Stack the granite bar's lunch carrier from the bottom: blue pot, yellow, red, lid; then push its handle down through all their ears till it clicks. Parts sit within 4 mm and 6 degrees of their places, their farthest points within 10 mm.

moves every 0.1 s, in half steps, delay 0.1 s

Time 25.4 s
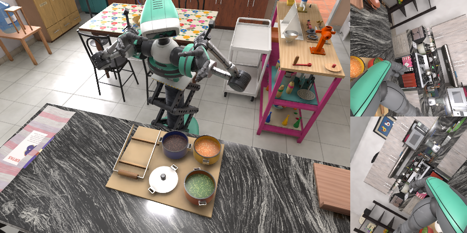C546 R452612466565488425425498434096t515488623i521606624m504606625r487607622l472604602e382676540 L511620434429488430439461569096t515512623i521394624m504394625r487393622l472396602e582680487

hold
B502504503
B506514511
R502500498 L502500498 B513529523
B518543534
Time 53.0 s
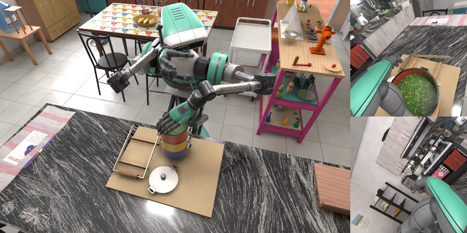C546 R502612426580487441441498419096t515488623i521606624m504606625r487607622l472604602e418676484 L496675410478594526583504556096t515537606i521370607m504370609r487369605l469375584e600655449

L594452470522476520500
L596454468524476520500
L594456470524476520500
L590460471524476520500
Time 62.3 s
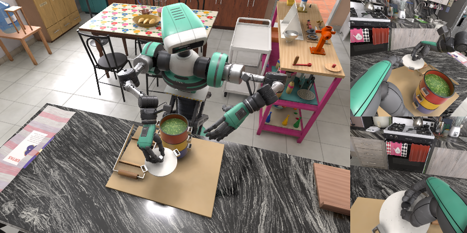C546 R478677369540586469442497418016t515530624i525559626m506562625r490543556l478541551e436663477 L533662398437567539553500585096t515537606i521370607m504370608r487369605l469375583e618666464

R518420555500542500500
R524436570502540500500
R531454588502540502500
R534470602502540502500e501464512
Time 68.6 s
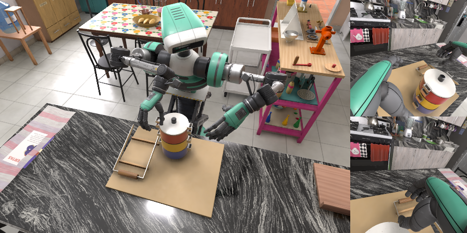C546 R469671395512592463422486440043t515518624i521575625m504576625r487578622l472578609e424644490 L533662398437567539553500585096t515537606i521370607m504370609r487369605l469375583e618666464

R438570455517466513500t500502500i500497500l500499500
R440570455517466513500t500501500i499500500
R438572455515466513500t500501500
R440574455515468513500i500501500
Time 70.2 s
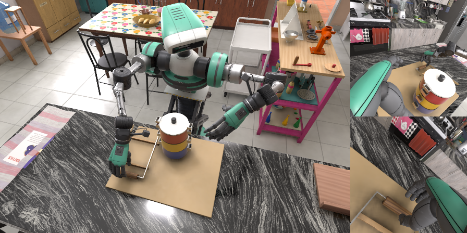C546 R438713374500600500476500403040t515519624i521574625m504574625r487575622l472577609e426668481 L533661398437567539553500585096t515537606i521370607m504370608r487369605l469375583e618666464

R500528502
R502542502
R500546500
R500542500
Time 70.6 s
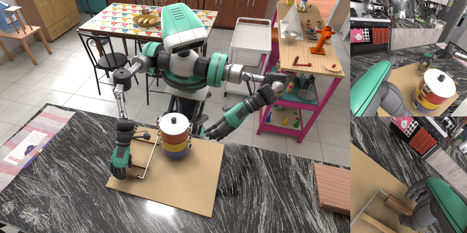C546 R438721374500600500476500403040t515519624i521574625m504574625r487575622l472577609e425671480 L533661398437567539553500585096t515537606i521370607m504370608r487369605l469375583e618666464

R500532500
R500516500
hold
hold
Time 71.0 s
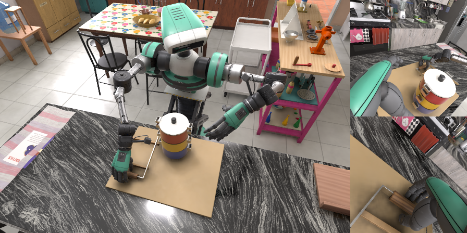C546 R438725374500600500476500403040t515519624i521574625m504574625r487575622l472577609e425673480 L533661398437567539553500585096t515537606i521370607m504370608r487369605l469375583e618666464

R500498502t500503500i500497500m500497500r500497500l500498500
Rt500505500i500495500m500495500r500494500l500496500
Rt500505500i500495500m500495500l500495500
Rt500504500i500495500m500495500r500494500l500495500
Rt500504500i500495500m500495500r500494500l500495500
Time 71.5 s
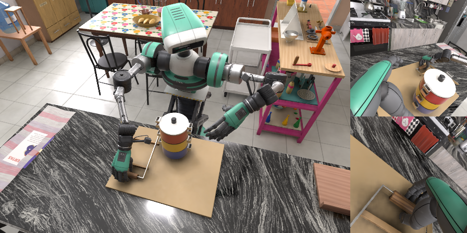C546 R438725374500600500475500403030t515524624i521569625m504569625r487569622l472572609e425673480 L533661398437567539553500585096t515537606i521370607m504370608r487369605l469375583e618666464

Rt500504500i500495500m500495500r500494500l500495500
Rt500504500i500494500m500494500r500494500l500495500
Rt500502500i500500499m500494500r500494500l500494500
Rt500505499i500497499m500499499r500498499l500494500
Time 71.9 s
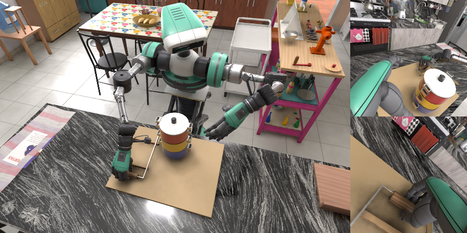C546 R438725374500600500476500403022t515527625i521564626m504563626r487562622l472566609e425673480 L533662398437567539553500585096t515537606i521370607m504370608r487369605l469375583e618666464

Rt501514496i500494498m500499498r501497499
Rt502522493i499489497m501497497r501497499
Rt502522493i499488497m501495498
Rm500494498
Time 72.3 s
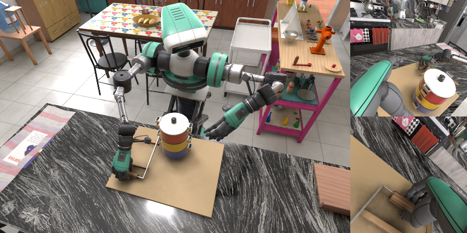C546 R438725374500600500476500403020t516529624i521564625m504564625r488562622l472561609e425673480 L533662398437567539553500585096t515537606i521370607m504370608r487369605l469375583e618666464

Rt501521493i500488496
hold
Rr500496498
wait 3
Rr501497499
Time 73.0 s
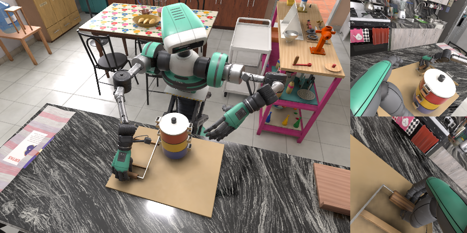C546 R438725374500600500476500403019t516529624i521564625m504563625r487562622l472561609e425673480 L533661398437567539553500585096t515537606i521370607m504370609r487369605l469375583e618666464

R500498500
hold
hold
R500498502
hold
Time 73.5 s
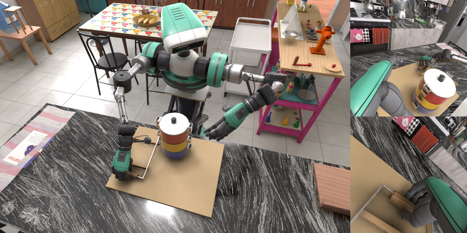C546 R438725374500600500476500403019t516529624i521564625m504563625r488562622l472561609e425673480 L533662398437567539553500585096t515537606i521370607m504370609r487369605l469375583e618666464

hold
R488482503
R476464506498502502500e487478509
R473436508492502503500e475462514
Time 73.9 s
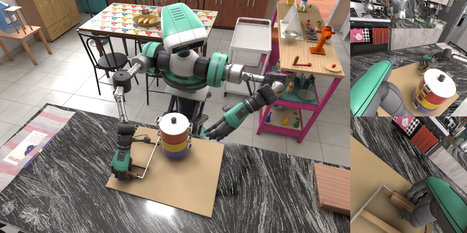C546 R436722374499600500475499403019t516528624i521563625m504562625r488561621l472561609e423671481 L533662398437567539553500585096t515537606i521370607m504370608r487369605l469375583e618666464

R481414510486500503500
R489394509480498506500m501496499r500499500
R497384508475500508500
R500380506473500508500
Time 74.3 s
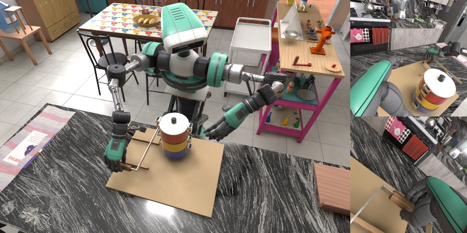C546 R433703375495599486476486404019t516528624i521563625m504563625r488562622l472561609e417663487 L533661398437567539553500585096t515537606i521370607m504370608r487369605l469375583e618666464

R502380506471500508500e478452530
R500380506471498508500e482452526
R502380506471498508500e488456525
R500382506473500508500e492462525
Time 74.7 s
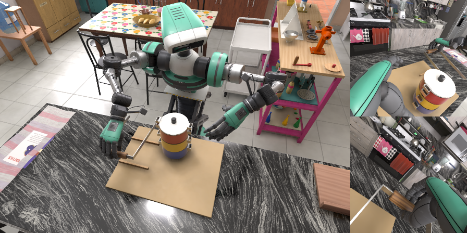C546 R433679375490594466478465409019t516528624i521563625m504563625r488562622l472561609e413654493 L533662398437567539553500585096t515537606i521370607m504370609r487369605l469375583e618666464

R500380506473500508500
R502380506471500510500
R502382506471500510500
R500382506471500508500e503468516
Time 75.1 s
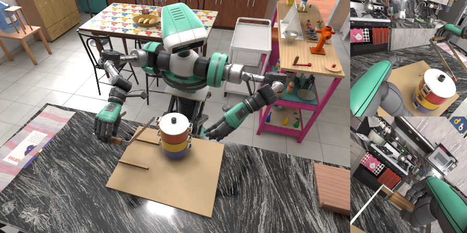C546 R433655375483584448481446418019t516528624i521563625m504563625r488562622l472561609e412647496 L533661398437567539553500585096t515537606i521370607m504370609r487369605l469375583e618666464

R500382506471498508500e505466516
R500382506471498508500
R504384506471500508500
R513386511469500509500
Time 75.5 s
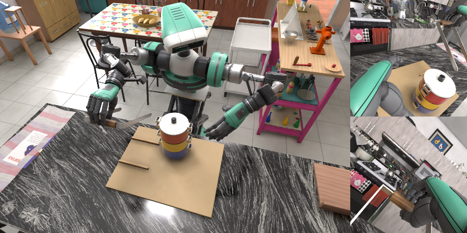C546 R433631375479571432485429431019t516528624i521563625m504563625r488562622l472561609e413642499 L533661398437567539553500585096t515537606i521370607m504370608r487369605l469375583e618666464

R524390518467500511500e509476511
R542400529463498511500e503478516
R559414539461498513500e501482514
R578436550461500511500e501488510
